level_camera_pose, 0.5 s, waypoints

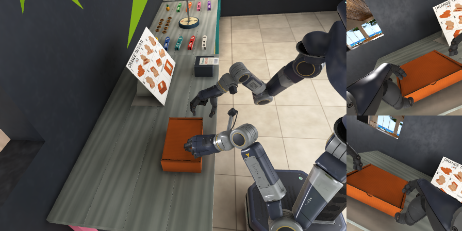R 41 757 755, -24 94 -24, -97 -21 14, 59, tips 15 10 124, 23 84 125, 6 85 125, -9 41 66, -22 40 59. L 12 757 561, -14 94 30, 98 18 -11, 59, tips 15 -10 125, 24 -85 125, 6 -84 125, -10 -41 66, -21 -39 60. Base. Camera 874, -9 70 71, 99 12 0
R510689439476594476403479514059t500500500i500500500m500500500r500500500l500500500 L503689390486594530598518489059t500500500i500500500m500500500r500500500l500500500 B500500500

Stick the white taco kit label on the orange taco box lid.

R523687471464591482407466515043t500511499i500492500m500492500r499500500l501500499 L504685385482593531597522489044t501493500i500506500m500506499r500500499l500500499
